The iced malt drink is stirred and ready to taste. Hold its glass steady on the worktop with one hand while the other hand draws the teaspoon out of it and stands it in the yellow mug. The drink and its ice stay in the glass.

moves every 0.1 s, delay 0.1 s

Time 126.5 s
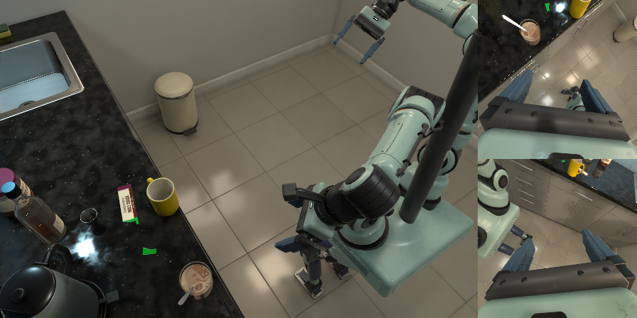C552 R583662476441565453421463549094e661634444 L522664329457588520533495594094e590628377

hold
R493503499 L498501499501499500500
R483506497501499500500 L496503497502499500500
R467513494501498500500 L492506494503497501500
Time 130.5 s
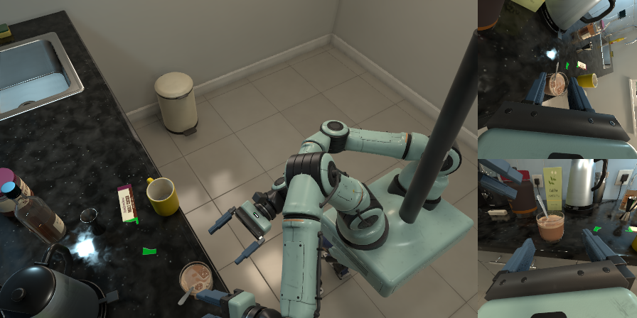C552 R486712333424515437436491576094e574718428 L476693296426556537488435575044e533643346

Re499508488 L494504502
R502502494497502498500
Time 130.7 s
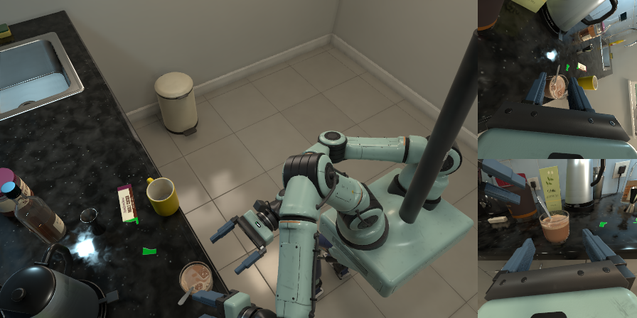C552 R487713330421514440439498580094e574720426 L474694296426556536488435575044e532644346

hold
hold
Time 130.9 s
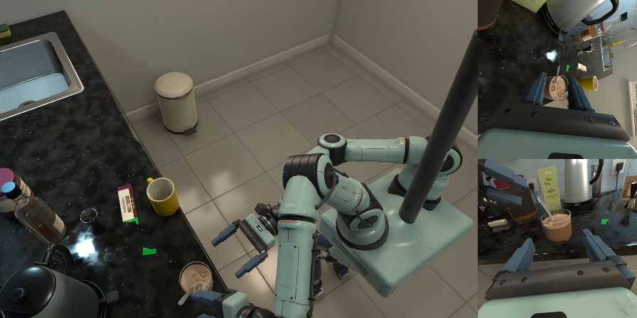C552 R487713329421514441440500580094e573720425 L474695296426556536488435575044e532643346

hold
R494501495 L497504502501500500500
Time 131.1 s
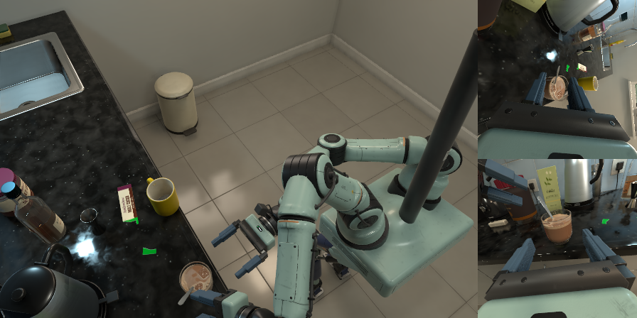C552 R487713329421514441440500580094e573720425 L474695296426556536488435575044e532643346

R487501490e496486487 L492507506
R478503483 L486512509
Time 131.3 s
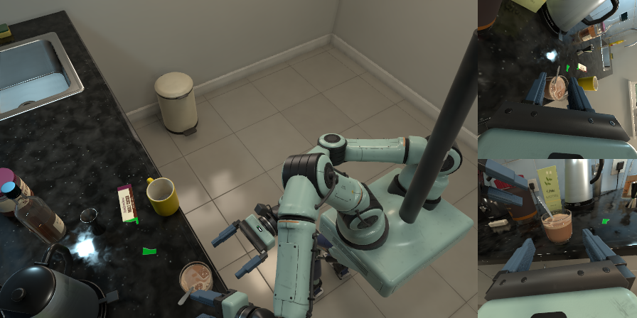C552 R486713328421514441440500580094e573719424 L473695297426556536488435575044e532644346

R471504479 L481516511501500500500
R468505476 L479517511
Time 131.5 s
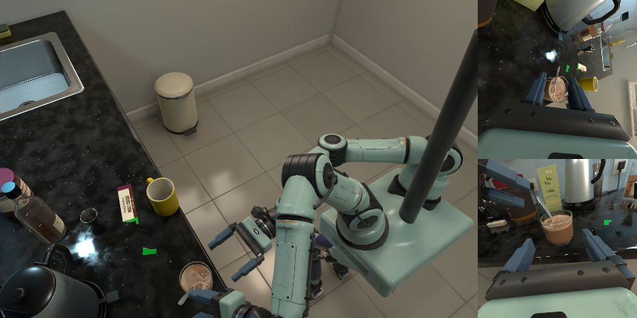C552 R483714325421514441440500580094e572715419 L471697298426556537488435575044e531644347

R468506476 L479517511
R471505478 L481515510
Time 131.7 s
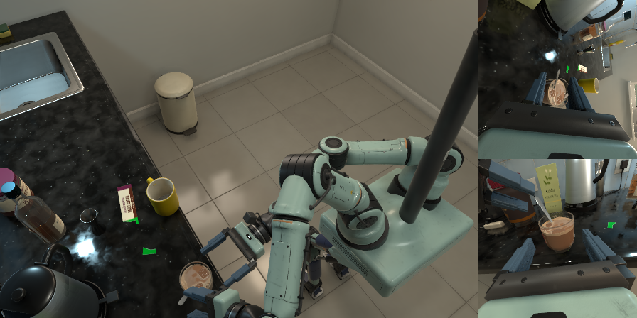C552 R477715321421514440440500580094e571713412 L468700300426556537488434574044e530645347

R474505481 L483513509
R480503485 L486510507
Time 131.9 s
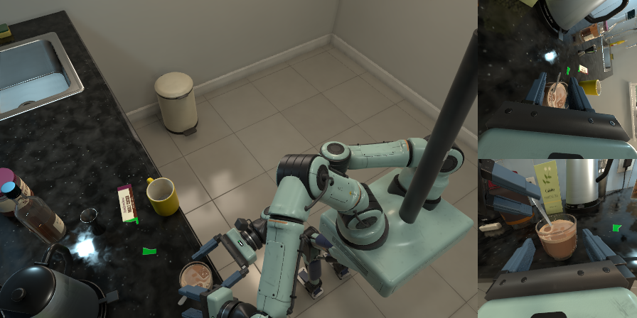C552 R473716318421514440440500580094e571711404 L465702302426556537488434574044e529645348

R485501489 L490507505
R491500494 L494504503
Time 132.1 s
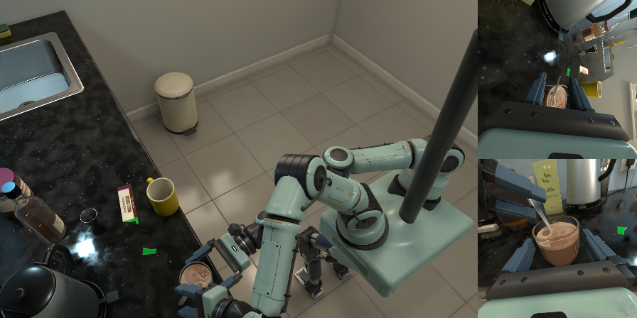C552 R469717315421514440440500580094e572709399 L462704303426556537488434574044e528646348

hold
R498500499
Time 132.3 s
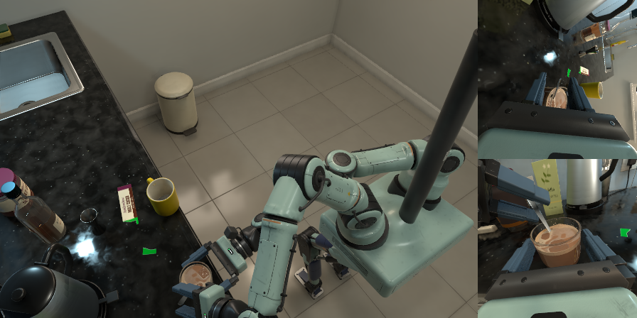C552 R468716314421514440440500580094e572708397 L461705303426556537488434574044e528646348

R499500499500500500482 L500500500501500500460
L500500500501500500460
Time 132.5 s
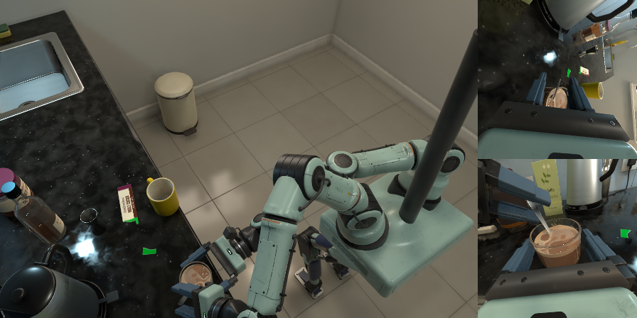C552 R468716314421514441440500580092e572708396 L461705303426556537488434574044e528646348

R500500500 L500500500500500500460
hold
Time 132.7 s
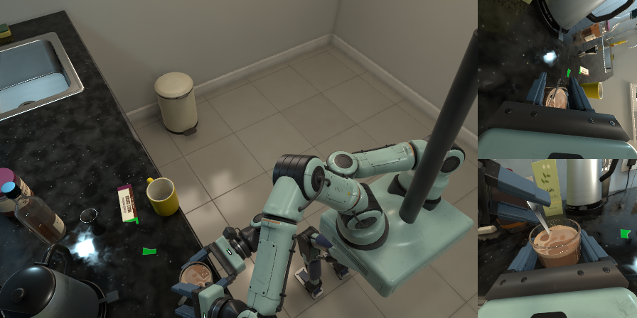C552 R467716314421514440440500580079e572707396 L461705303426555537488434574044e528646348

hold
R500500500500500500497
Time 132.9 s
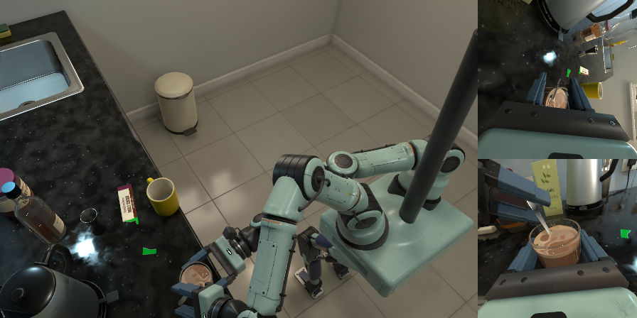C552 R467716314421514440440500580079e572708396 L461705303426555537488434574036e528646348

R500500500500500500506 L500500500500500500480
hold
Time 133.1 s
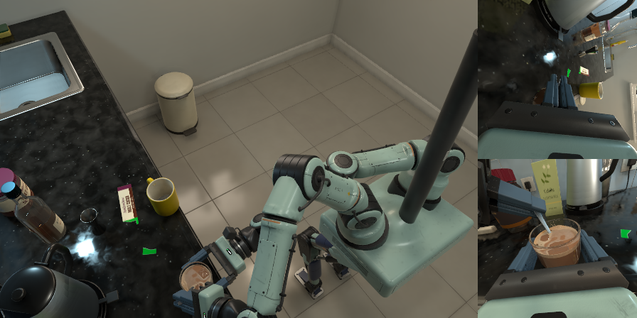C552 R468716314421514440440500580079e572707396 L461704303425555537488434574005e528646348

hold
hold
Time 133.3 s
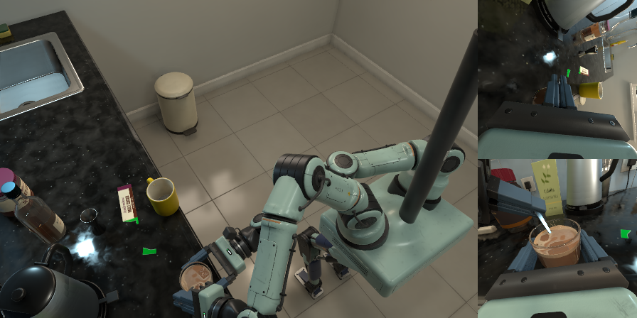C552 R467716314421514440440500580079e572707396 L461704303425555537488434574005e528646348

L500496499498499500500
L499491498496499501500
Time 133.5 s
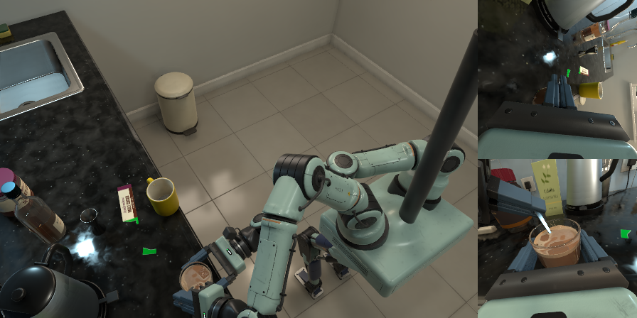C552 R467716314421514440440500580079e572707396 L461704303425555537488434574005e528646348

L499481497493500503500
L499473497490500504500
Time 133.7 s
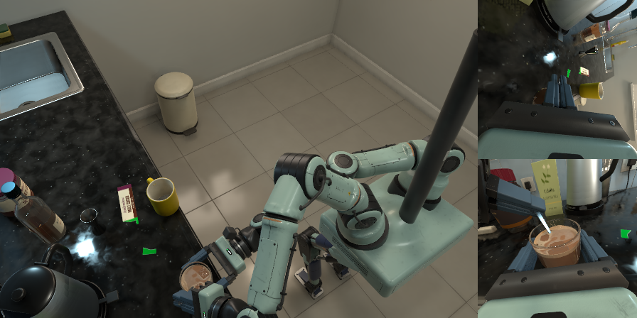C552 R467716314421514440440500580079e572708396 L461703303425556535488436576005e530644349

L499467499487500505500
L499463500486500505500
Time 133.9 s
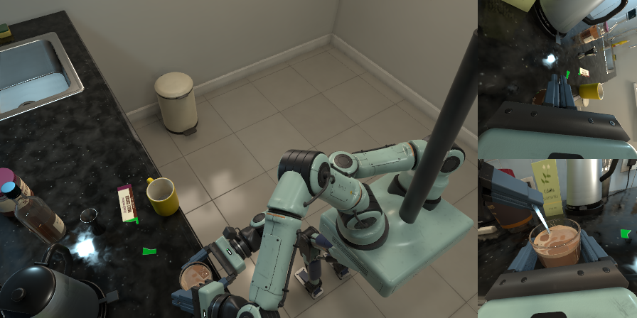C552 R467716314421514440440500580079e572708396 L461699303424556532489440579005e533642350

L500461503485500506500
L500459504486500505500
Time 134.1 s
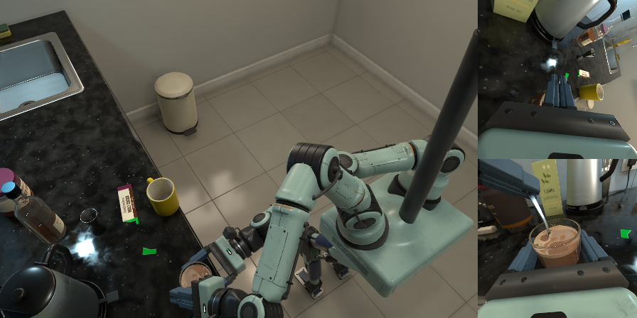C552 R467716314421514440440500580079e572708396 L461693303422556528491446584005e539638352

L499456503490500504500
L498454502
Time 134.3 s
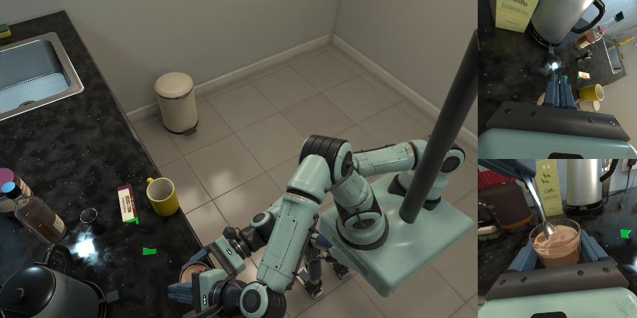C552 R467716314421514440440500580079e572708396 L461684304420556523493453588005e545634353

L495452505
L492453513500501501500
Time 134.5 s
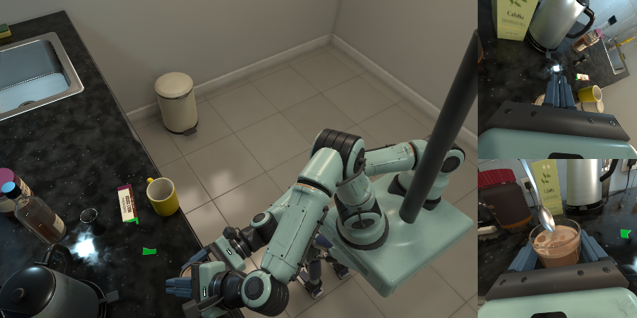C552 R467716314421514440440500580079e572708396 L460679304420555522493455589005e548633353

L486459527500502500500
L480467540500502500500
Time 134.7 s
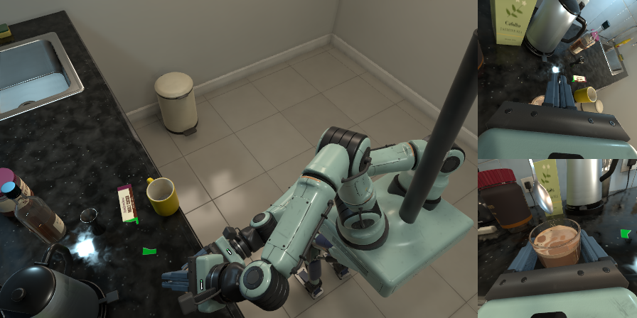C552 R467716314421514440440500580079e572708396 L459671306420555522494455589005e551632353

L475477551500503500500
L472483558500503501500
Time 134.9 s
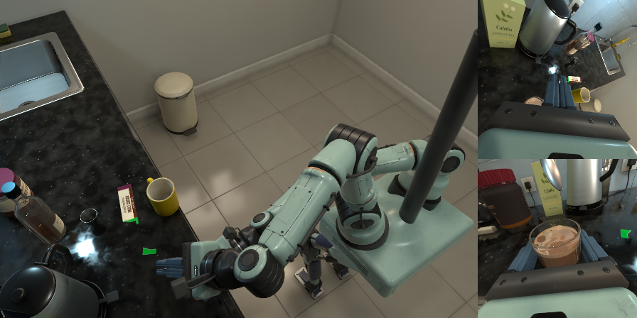C552 R467716314421514440440500580079e572708396 L456666312420556523495455589005e554631354

L471488560500503501500
L471492562500503500500
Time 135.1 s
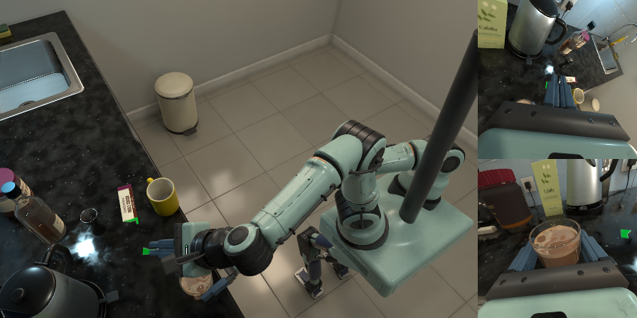C552 R467716314421514440440500580079e572708396 L451664322420555525496455589005e557630355

L471495563500503500500
L470497563500503500500
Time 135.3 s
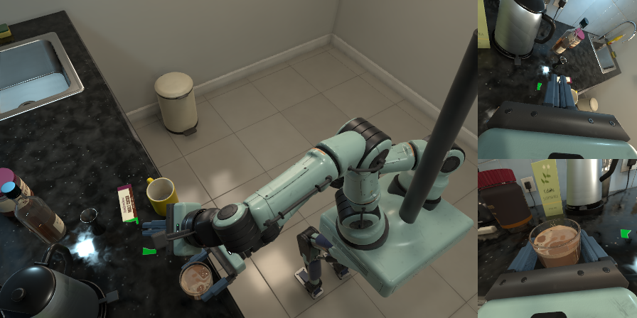C552 R467716314421514440440500580079e572708396 L447662331421555526498455589005e557630355

L470498563500503500500
L471500561500503500500
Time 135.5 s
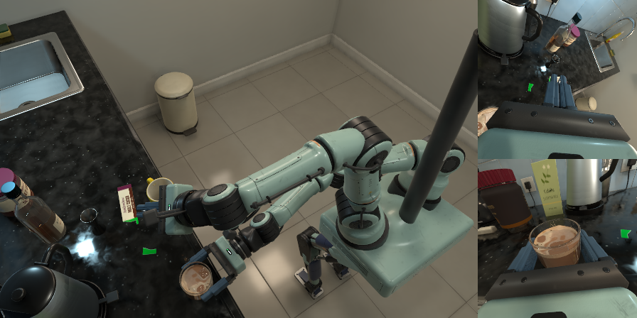C552 R467716314421514440440500580079e572708396 L441662344422556527499455589005e556630356

L472502559500503501500
L474504555501503501500
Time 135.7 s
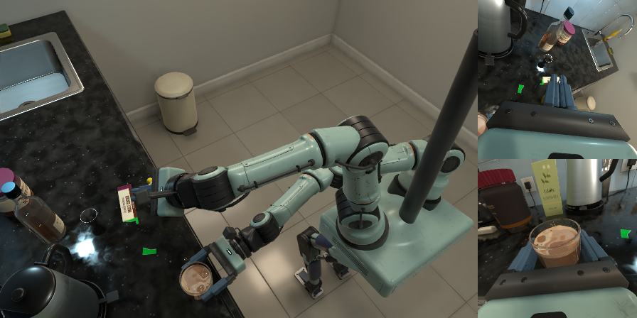C552 R467716314421514440440500580079e572708396 L437662351422556528500455589005e554630357

L479505545
L485507533
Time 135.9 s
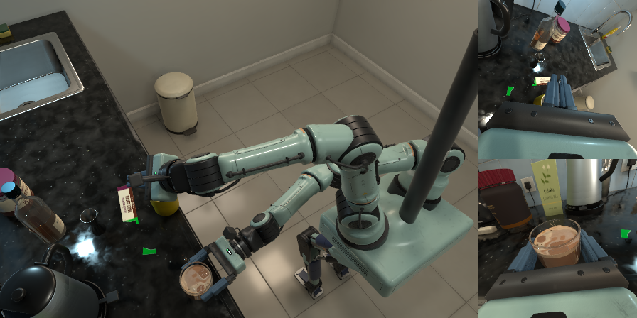C552 R467716314421514440440500580079e572708396 L433663360422555530502455589005e552631358

L492506520
L496504509
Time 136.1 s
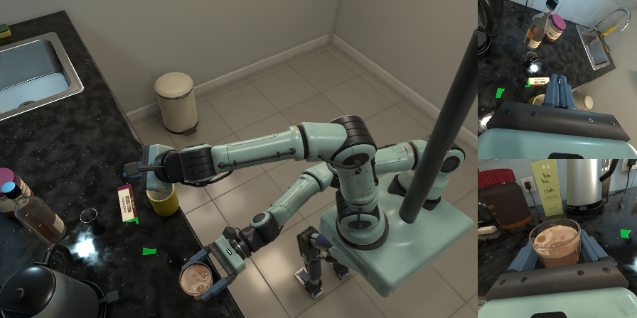C552 R467716314421514440440500580079e572708396 L431664366422555530503455589005e551631358

hold
hold
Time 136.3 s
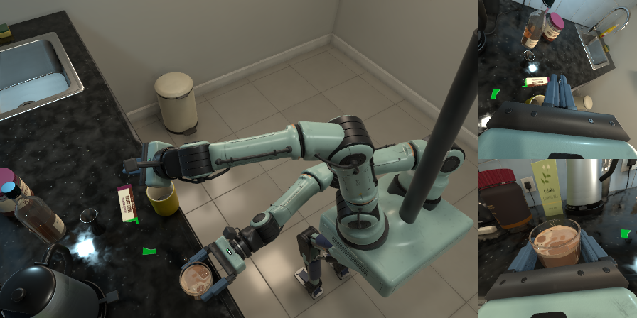C552 R467716314421514440440500580079e572708396 L430665367422555530503455589005e550631358

L500500500
hold
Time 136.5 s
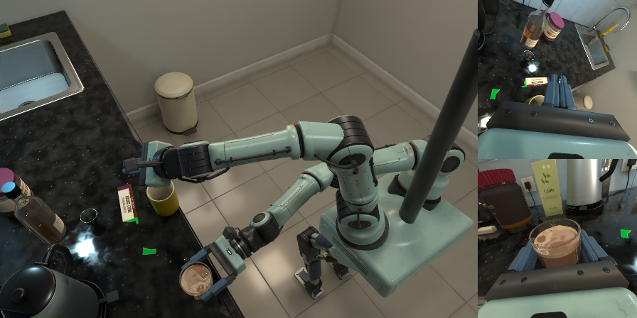C552 R467716314421514440440500580079e572708396 L430665367422555530503455589005e550632358

L500504500
L501512500
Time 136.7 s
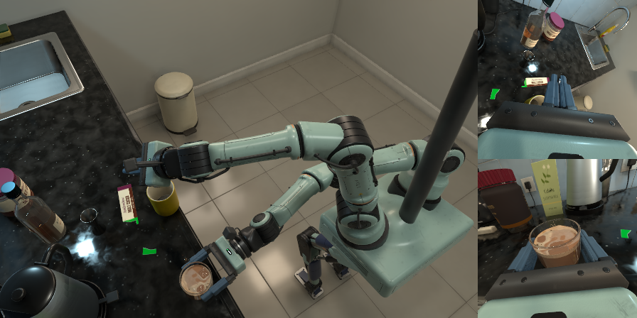C552 R467716314421514440440500580079e572708396 L430665367422555530503455589005e550631358

L501525500501500499500
L501538500503500498500
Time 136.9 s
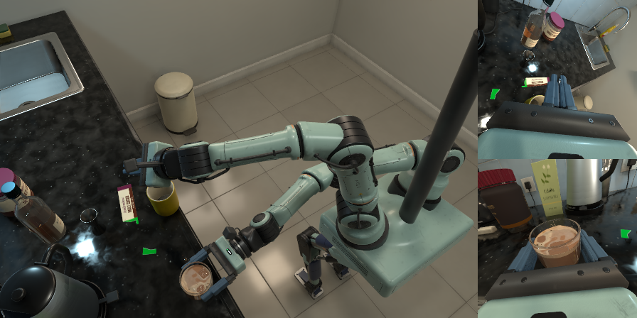C552 R467716314421514440440500580079e572708396 L430668367422555531503454589005e550632358

L501547500504500497500
L502550501505500497500
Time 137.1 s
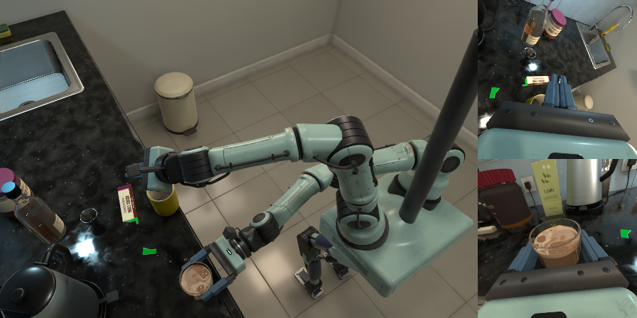C552 R467716314421514440440500580079e572708396 L430673367423555531502453588005e549632358

L502548502505500497500
L503544502505500497500
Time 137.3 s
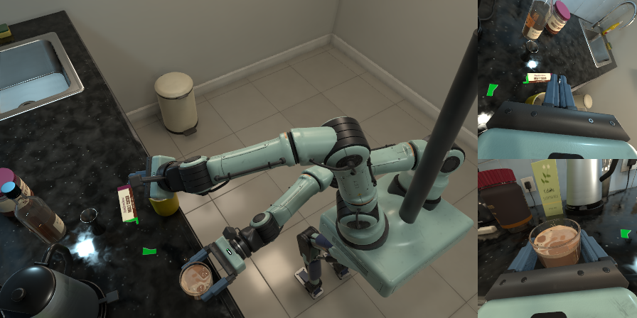C552 R467716314421514440440500580079e572708396 L431681367424556533502451587005e548633358

L502539502504500498500
L502534502503500498500
